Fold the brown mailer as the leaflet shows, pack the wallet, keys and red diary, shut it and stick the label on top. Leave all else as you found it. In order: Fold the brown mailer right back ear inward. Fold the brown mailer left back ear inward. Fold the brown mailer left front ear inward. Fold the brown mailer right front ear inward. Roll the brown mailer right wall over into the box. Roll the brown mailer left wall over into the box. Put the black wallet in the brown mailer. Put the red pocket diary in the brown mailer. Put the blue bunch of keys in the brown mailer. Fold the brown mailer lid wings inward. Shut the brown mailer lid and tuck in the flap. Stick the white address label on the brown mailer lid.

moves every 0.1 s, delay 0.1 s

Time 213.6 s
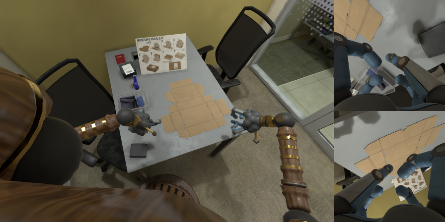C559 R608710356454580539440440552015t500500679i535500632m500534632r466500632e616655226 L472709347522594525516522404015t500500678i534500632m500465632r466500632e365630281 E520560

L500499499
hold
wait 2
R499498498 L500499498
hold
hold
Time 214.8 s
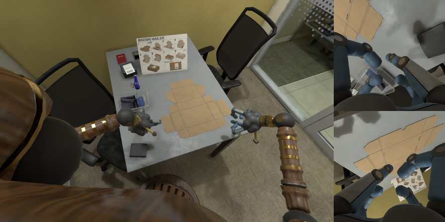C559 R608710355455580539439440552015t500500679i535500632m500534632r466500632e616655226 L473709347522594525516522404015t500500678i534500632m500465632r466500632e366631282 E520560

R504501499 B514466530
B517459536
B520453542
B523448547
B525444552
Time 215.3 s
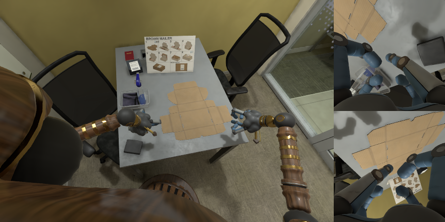C559 R608710356455580539439440552015t500500679i535500632m500534632r466500632e613655225 L473709347522594525516522404015t500500678i534500632m500465632r466500632e364631284 E520560

B526441555
B527439557
B528437558
B529437558
B528438557
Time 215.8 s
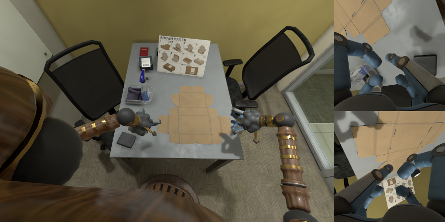C559 R608710356454580539439440552015t500500679i535500632m500534632r466500632e612655224 L472709348522594525516522404015t500500678i534500632m500465632r466500632e363631285 E520560

B527440555
B525443552
B523447548
B520453544
B517459538
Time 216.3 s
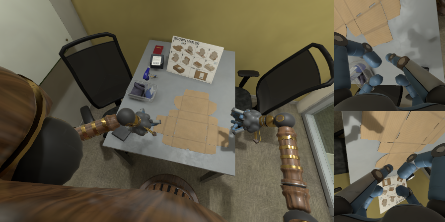C559 R607710356454580539440440552015t500500679i535500632m500534632r466500632e612655225 L472709347522594525516522404015t500500678i534500632m500465632r466500632e363631283 E520560

B514466531
B511473524
B508481517
B504490510
hold
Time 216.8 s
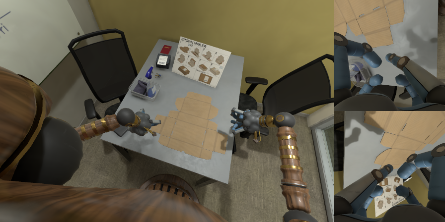C559 R607710355454580539440440552015t500500679i535500632m500534632r466500632e614655226 L472709347522594525516522404015t500500678i534500632m500465632r466500632e364630281 E520560

hold
hold
hold
hold
hold
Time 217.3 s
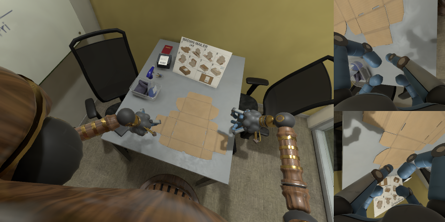C559 R608710355455580539439440552015t500500679i535500632m500534632r466500632e616655226 L473709347522594525516522404015t500500678i534500632m500465632r466500632e366630281 E520560

hold
hold
hold
hold
R500504499e501504501 L500504499e501505501
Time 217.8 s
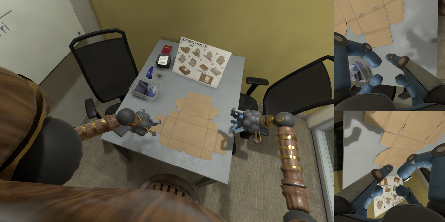C559 R607710355455580539439440552015t500500679i535500632m500534632r466500632e615655226 L472709347522594525516522404015t500500678i534500632m500465632r466500632e365631281 E520560

R500510499e501510501 L500510499e501512501
R500514499e501515501 L500514499e501516501
R500512499e501513501 L500512499e500514501
hold
L500500499
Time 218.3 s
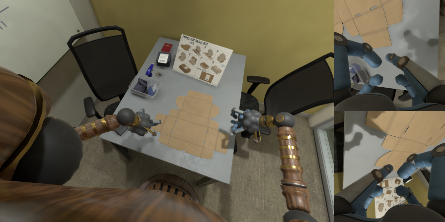C559 R607710355454580539439440552015t500500679i535500632m500534632r466500632e615655226 L472709347522594525516522404015t500500678i534500632m500465632r466500632e365630281 E520560

hold
R500500499
hold
E498500
E482502
E456506
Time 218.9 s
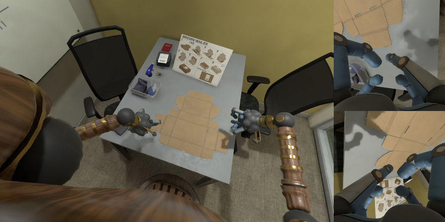C559 R607710356454580539439440552015t500500679i535500632m500534632r466500632e615655227 L472709347522594525516522404015t500500678i534500632m500465632r466500632e365631281 E520560

E434509
E429509
E447506
hold
hold
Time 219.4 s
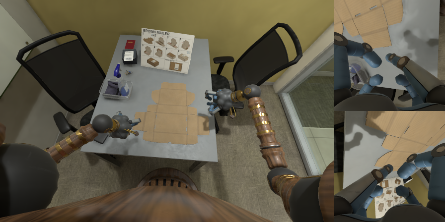C561 R569710382445580525427440533015t500500679i535500632m500534632r466500632e613655260 L441709335514594530543522412015t500500678i534500632m500465632r466500632e358630241 E503562

hold
hold
hold
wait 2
Le507507494
Le516514486
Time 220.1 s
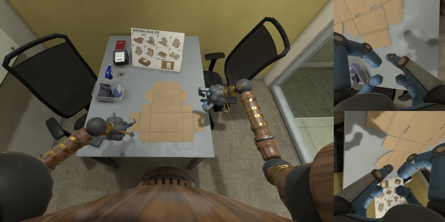C562 R563710384444580522426440530015t500500679i535500632m500534632r466500632e612655265 L437709333513594531546522414015t500500678i534500632m500465632r466500632e358630236 E501562

Le521518482
Le523518482
Le524518484
Le524517485
Le525517486
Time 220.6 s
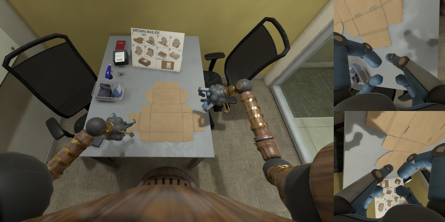C562 R563710384444580522426440530015t500500679i535500632m500534632r466500632e612654265 L437709333513594531546522414015t500500678i534500632m500465632r466500632e368638226 E501562

Le525516487
Le526515488
Le526514489
Le526513490
Le526513491
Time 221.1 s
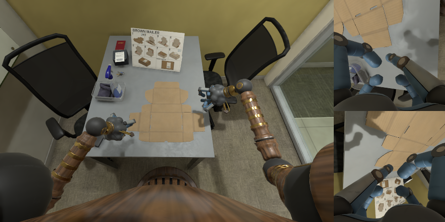C562 R563710384444580522426440530015t500500679i535500632m500534632r466500632e612654265 L437709333513594531546522414015t500500678i534500632m500465632r466500632e381646218 E501562

Le527512492
Le527512493
Le526511494
Le526510495
Le525509495
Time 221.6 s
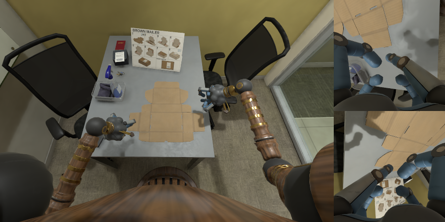C562 R562710384444580522426440530015t500500679i535500632m500534632r466500632e612655265 L437709333513594531546522414015t500500678i534500632m500465632r466500632e395652213 E501562

Le525509496
Le525508497
Le525507498
Le524507498
Le523507499
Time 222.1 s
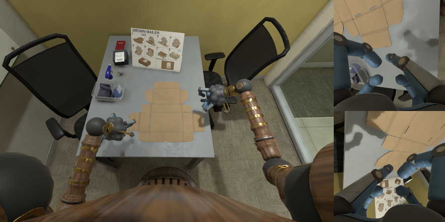C562 R563710384444580522426440530015t500500679i535500632m500534632r466500632e612655265 L437709333513594531546522414015t500500678i534500632m500465632r466500632e408656210 E501562

Le522506500
Le522505500
Le522505501
Le522505501
Le521504501
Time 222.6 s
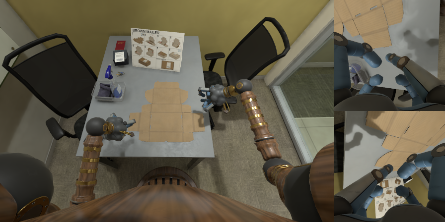C562 R562710384444580522426440530015t500500679i535500632m500534632r466500632e612654265 L437709333513594531546522414015t500500678i534500632m500465632r466500632e420659208 E501562

Le520504502
Le520504503
Le520503503
Le519502503
Le519502503
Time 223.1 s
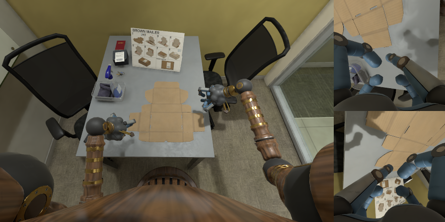C562 R562710384444580522426440530015t500500679i535500632m500534632r466500632e612655265 L437709333513594531546522414015t500500678i534500632m500465632r466500632e431661208 E501562

Le519502504
Le515502504
hold
hold
hold
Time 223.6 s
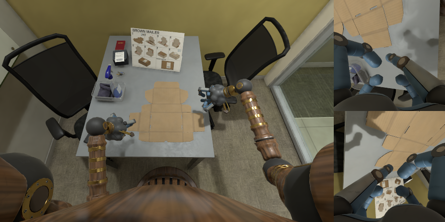C562 R562710384444580522426440530015t500500679i535500632m500534632r466500632e611654265 L437709333512594531546522414015t500500678i534500632m500465632r466500632e439661209 E501562

R495518502 L504503512502507500500
R491538504 L510506525505515501500
R488546505500499500500 L513508531506518502500
R489542504 L513507530506517501500
R494525501 L514507528506517501500
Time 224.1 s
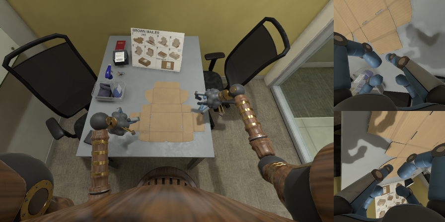C562 R559725387444580521426440529015t500500679i535500632m500534632r466500632e608656268 L442711344518592534527528408015t500500678i534500632m500465632r466500632e437664216 E501562

R498507498 L514507526506517501500
R500499498 L516506525506517501500
L516506525506517501500
L517507524506518501500
L517507524506517501500
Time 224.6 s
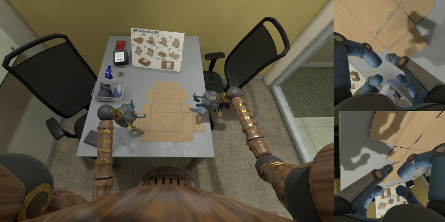C562 R558729387444580522426440529015t500500679i535500632m500534632r466500632e606656269 L452716360529589536492539408015t500500678i534500632m500465632r466500632e436667231 E501562

L518506523506517501500
L519506521506517501500
L519506520506517500500
L519505519506517500500
L520504519506517501500
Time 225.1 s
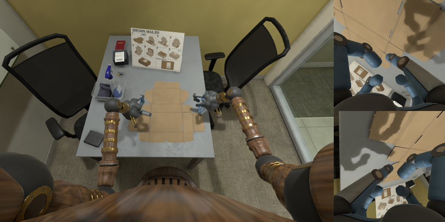C562 R558729386444580522426440529015t500500679i535500632m500534632r466500632e606656268 L462719371538586534466548419015t500500678i534500632m500465632r466500632e437668241 E501562

L521504518506517501500
L520504516506517500500
L520504515506517500500
L521503515506517500500
L521504514506517500500
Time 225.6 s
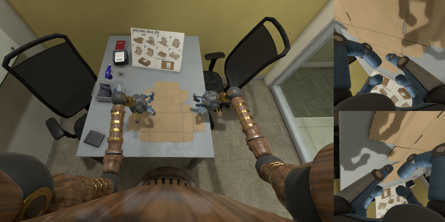C562 R558729386444580522426440529015t500500679i535500632m500534632r466500632e606656268 L474722380548583529441555440015t500500678i534500632m500465632r466500632e440668254 E501562

L520507513506517501500
L521510512506517500500
L521512511506517500500
L518513510506516500500
L511508505504510500500
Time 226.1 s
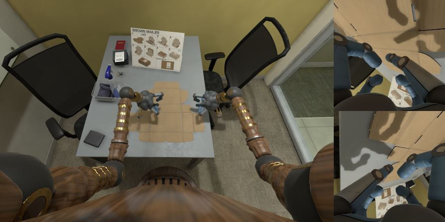C562 R558729386444580522426440529015t500500679i535500632m500534632r466500632e606656268 L487727387556580521426560469015t500500678i534500632m500465632r466500632e443667266 E501562

L503502501
hold
hold
hold
hold
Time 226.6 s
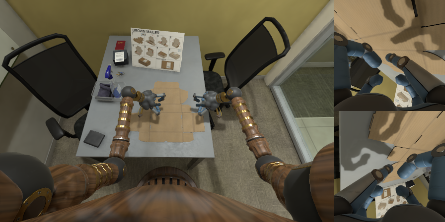C562 R558729386444580522426440529015t500500679i535500632m500534632r466500632e606656268 L489729388557580520424560475015t500500678i534500632m500465632r466500632e444666270 E501562

hold
L498499500
hold
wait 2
L499513498
L499526498
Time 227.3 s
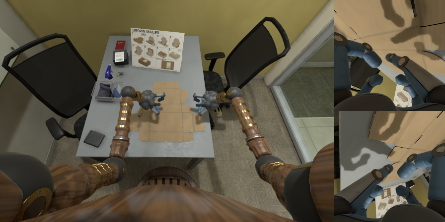C562 R558729386444580522426440529015t500500679i535500632m500534632r466500632e606656268 L488729388557580520425560475015t500500678i534500632m500465632r466500632e444666270 E501562

L499528498
L499522499500500500500
L499516499
L500510499
L500505498t500499500
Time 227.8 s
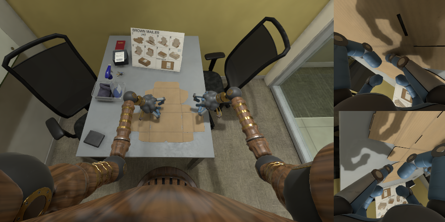C562 R558729386444580522426440529015t500500679i535500632m500534632r466500632e606656268 L488742388557580519425561474013t500498677i534500632m500465632r466500632e444666271 E501562

L500503498t500503502
Lt500503502
Lt500506504
hold
L500503499t500508505
L500506499t500509505
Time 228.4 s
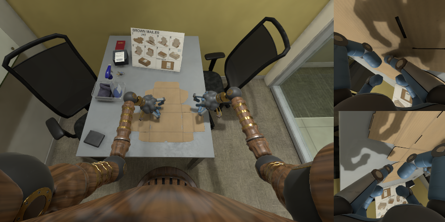C562 R558729386444580522426440529015t500500679i535500632m500534632r466500632e606656268 L488742388557580520425561474010t500495676i534500632m500465632r466500632e444666272 E501562

Lt500508505
Lt500509505
Lt500511506
Lt500513507
R499501499
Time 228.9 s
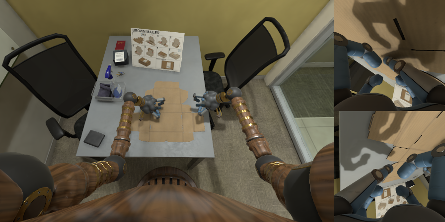C562 R558729387444580522426440529015t500500679i535500632m500534632r466500632e606656268 L488743388557579520425561475007t500492674i534500632m500465632r466500632e444666272 E501562

R495512499 Lt500514507
R491525499 Lt500516508
R488528500e493501507 Lt500516508
R487524500501500500500e494500507 Lt500518509
R487514499 Lt500519509
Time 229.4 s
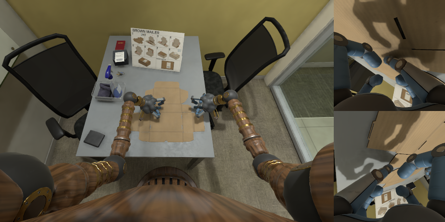C562 R555738387444580522426440529015t500500679i535500632m500534632r466500632e603657271 L488743388558579520425561475008t500493675i534500632m500465632r466500632e444666272 E501562

R487503499 Lt500520510
R491493499 Lt500522510
R492487499t500498500 Lt500523510
R491482499t500499500 Lt500523510
R488478499t500503498
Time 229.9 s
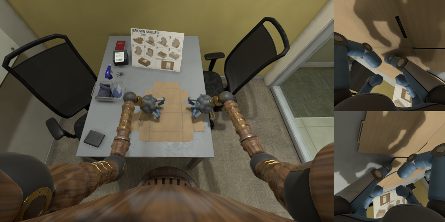C562 R550739387444580522426440529019t500496681i535500632m500534632r466500632e601658271 L488742389558579520425561475011t500496675i534500632m500465632r466500632e444666273 E501562

R483477499 Lt500525512
R477477499t500506497 Lt500525512
R468481499t500506497 Lt500525512
R461486500t500504498e494501507
R457496500
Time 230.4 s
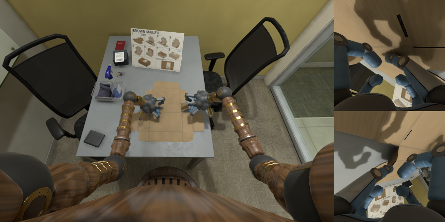C562 R542728387444580523426440529012t500503677i535500632m500534632r466500632e600658270 L488742389558579520425561475013t500498677i534500632m500465632r466500632e444666273 E501562

R458505500t500497502 Lt500524511
R463515500
R471523500t500497501
R479529500t500498501 Lt500524511
R486529500t500497502
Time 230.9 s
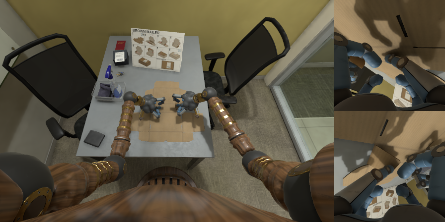C562 R522732388444580522426440529013t500502677i535500632m500534632r466500632e594659275 L488742389558579520425561475012t500497677i534500632m500465632r466500632e444666273 E501562

R493519499 Lt500524511
Lt500525511
R499502499
Rt500493504 Lt500525511
Rt500492504 L498506497t500524511
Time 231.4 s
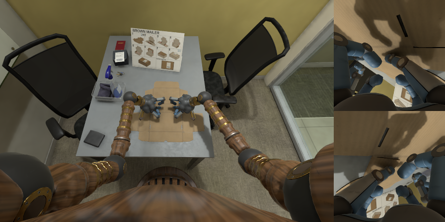C562 R518740388444579522426439529009t500506676i535500632m500534632r466500632e591660277 L488742389558579520425561475013t500498677i534500632m500465632r466500632e444666273 E501562

Rt500491505 L487495498
Rt500489506 L472484498t500525511
Rt500488507 L461479499t500522508
Rt500487507 L456480499t500515505
Rt500488506 L452486500t500495498
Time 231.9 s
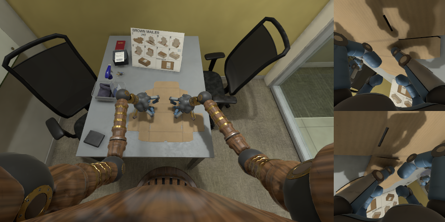C562 R518740388443579522426439529010t500505676i535500632m500534632r466500632e591660276 L476735389557580520425561474036t500521687i534500632m500465632r466500632e442666271 E501562

L448492501t500485495
Rt500487506 L446496501t500482493
Rt500485507 L450498500t500485493
Rt500484508 L469498500
Rt500486507
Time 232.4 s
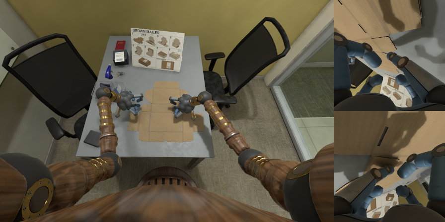C562 R519740388443579522426439529012t500503676i535500632m500534632r466500632e591660276 L450732389558579520425561475017t500502680i534500632m500465632r466500632e438665275 E501562

Rt500486507 L500500499
Rt500486507
hold
hold
hold
hold
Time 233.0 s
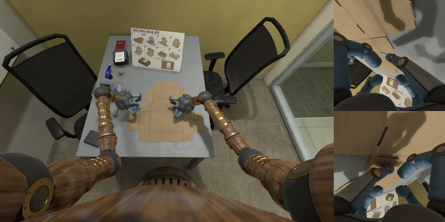C562 R518740388443579522426439529012t500503676i535500632m500534632r466500632e591660276 L449732389557580519424560474015t500500679i534500632m500465632r466500632e438665276 E501562

Rt500485508 L501499499500501500500
hold
Rt500484508
Rt500481509
L500507499
L501519499500499500500
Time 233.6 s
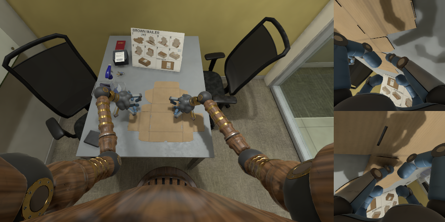C562 R518740388443579522426439529013t500502677i535500632m500534632r466500632e591660276 L449732389557580519424560475015t500500679i534500632m500465632r466500632e438665276 E501562

Rt500481509 L502524499
Rt500480509 L504522499
L507515499500499501500
L510506499
L510497499
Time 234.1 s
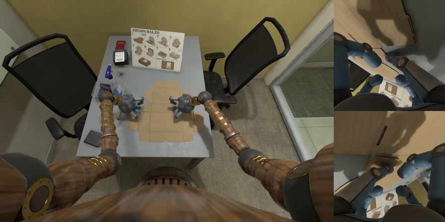C562 R518739388443579522426439529014t500501677i535500632m500534632r466500632e591660276 L452742389557580519424560474013t500498678i534500632m500465632r466500632e438665277 E501562

Rt500482509 L507490499t500502501
Rt500482509 L508485498t500499500
L510481498
Rt500480509 L514479499t500494497
L520477499
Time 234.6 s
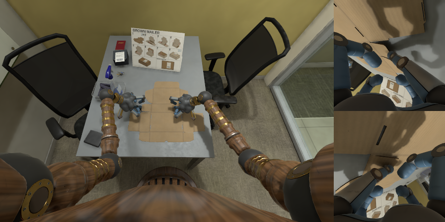C562 R519739388443579522426439529013t500502678i535500632m500534632r466500632e592660276 L454735389556581520424559473022t500507682i534500632m500465632r466500632e439665275 E501562

Rt500480509 L528479499
L536484499t500492496
Rt500482508 L540491499
L542501499t500501501
Rt500483508 L539511499t500501500
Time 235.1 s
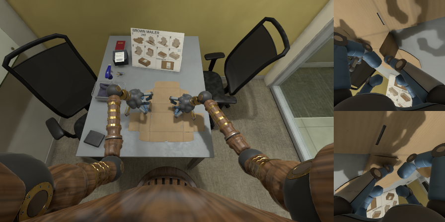C562 R519739388443579523426439529014t500501677i535500632m500534632r466500632e591660276 L470726389556581519424559474010t500495676i534500632m500465632r466500632e441666272 E501562

Rt500485508 L532521499
Rt500486508 L524527499t500501500
Rt500485508 L517530499t500505503
Rt500482508 L510524499
Rt500485507 L504512499t500506503
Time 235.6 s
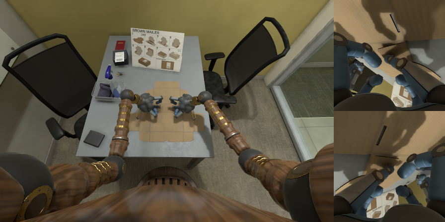C562 R519739388443579523426439529012t500503678i535500632m500534632r466500632e591660276 L484739388557580519424560474012t500497677i534500632m500465632r466500632e443666272 E501562

Rt500482508 Lt500507504
Rt500482508 Lt500509505
Rt500481508
R501494498 L496492499t500510506
R508475498t500483508e510498497 L489473499t500511506
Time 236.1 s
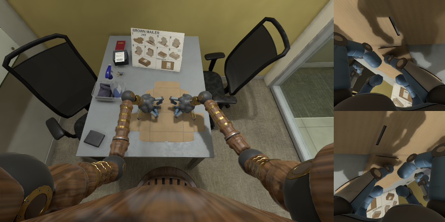C562 R519739388443579523426439529015t500500678i535500632m500534632r466500632e591660276 L485740389557580519424560474011t500496676i534500632m500465632r466500632e443666272 E501562

R520462499t500485507 L479461499t500509504
R532460498500499500500t500498501 L471460499t500504502
R532470491t500510496 L466469494t500497499
R522481480500498500500t500514494e500505479 L466480487500501499500t500494497
R511489471500497500500t500512495e493508473 L468489481500502499500t500494497
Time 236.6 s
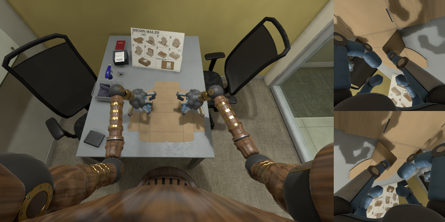C562 R531723385444580522426439528025t500490683i535500632m500534632r466500632e597659270 L472723387556580520424560474019t500504681i534500632m500465632r466500632e441666269 E501562

R499495467499497500500t500507497e503503476 L474497474500503500500
R491500465499497500500e521496482 L481502468500503500500
R487504461499497499500e534490485 L484506462499503500500
R485505455499496500500e531490481 L483507458499503500500
R483504451499496500500e531488483 L482507456500503500500
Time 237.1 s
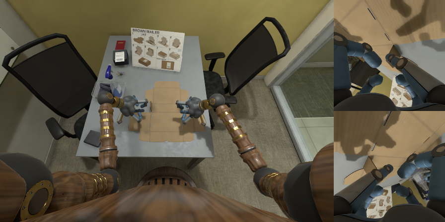C562 R528722367443580520424440525015t500500679i535500632m500534632r466500632e603660256 L460723371558580517423560478015t500500679i534500632m500465632r466500632e439668258 E501562

R481504451500496500500e534485488 L482507455500504500500
R481505451500495500500e537481496 L481507455500504500500
R482505452499496501500e536479502 L481507455500503500500
R484510457499496501500e527483503 L482508455499504500500e496497468
R487519465e514490503 L482508455499504499500
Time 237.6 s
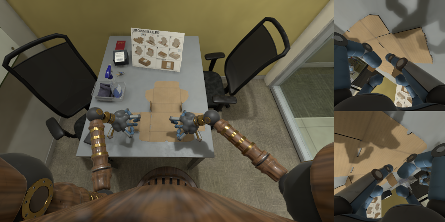C562 R517725342442580516423440520015t500500679i535500632m500534632r466500632e621651251 L449727347558580514422560482015t500500679i534500632m500465632r466500632e438668239 E501562

R491527477499498501500e510492511 L486505465
R496533489e504496514 L493502483500501500500
R500530497e497501510
R501521499e495503504
R501511499 L500500500
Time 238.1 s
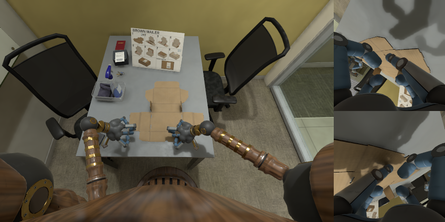C562 R514740334441579514423439518015t500500679i535500632m500534632r466500632e625648255 L445729335559580512421560485015t500500679i534500632m500465632r466500632e437667228 E501562

R500504498
Rt500497501
R499501499500500499500t500496502
Rt500494503
Rt500492504
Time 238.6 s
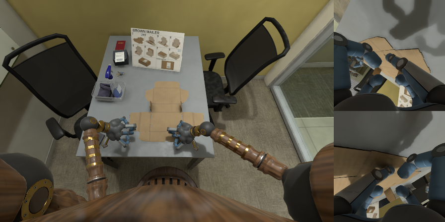C562 R514742334441580514422440518010t500505676i535500632m500534632r466500632e624649255 L445729335559580512421560485015t500500679i534500632m500465632r466500632e437667229 E501562

Rt500491505 L502507499
L507520499
L510528499
Rt500490505 L511527499500500500500
Rt500489506 L512519499
